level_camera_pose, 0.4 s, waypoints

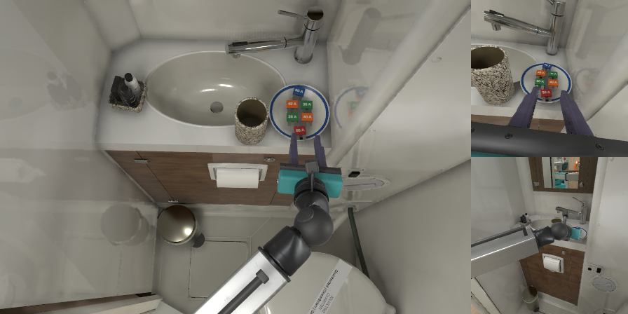R 164 914 321, 8 56 82, 100 0 -9, 44. Camera 999, 0 96 29, 100 0 0
R541728330508556582600500491044

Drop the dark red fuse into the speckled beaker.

R542729335502567574600500498044
